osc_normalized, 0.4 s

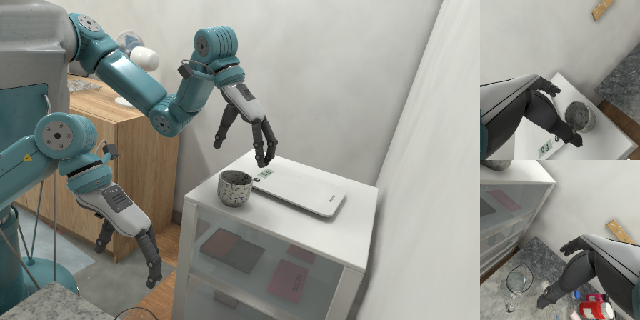R 563 -67 775, 0 0 -100, 100 0 0, 96, tips 15 -12 123, 21 106 124, 4 106 125. L 630 181 919, 0 0 -100, -99 12 0, 96, tips 15 9 124, 21 -103 125, 4 -103 125. Camera 863 -399 1167, -34 86 -39, 89 42 16

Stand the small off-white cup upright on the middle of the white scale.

[0.000, 0.000, 0.000, 0.000, 0.000, 0.000, -1.00, 0.000, 0.000, 0.000, 0.000, 0.000, 0.000, 0.000, 0.000, 0.000, 0.009, 0.000, -0.356, 0.013, 0.005, 0.001, -0.66, 0.001, -0.059, 0.001, 0.000, 0.022, 0.001, 0.000, 0.043, 0.000]
